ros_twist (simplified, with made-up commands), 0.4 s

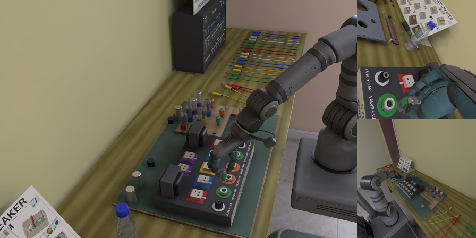R 363 283 121, 0 -1 -100, 82 57 -1, 13, tips 13 26 104, 18 51 105, 3 51 105. Base. Camera 194 988 781, 32 -77 -55, -94 -35 -5

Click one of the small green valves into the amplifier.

twist: {linear: {x: -0.002, y: 0.004, z: -0.003}, angular: {x: 0.00, y: 0.00, z: 0.00}}
gripper: {position: 0.000}
thumb: {thumb_x: 0.000, thumb_y: 0.000, thumb_z: 0.000}
index: {index_x: 0.000, index_y: 0.000, index_z: 0.000}
middle: {middle_x: 0.000, middle_y: 0.000, middle_z: 0.000}
cmd_vel: {linear: {x: 0.000, y: 0.000}, angular: {z: 0.000}}
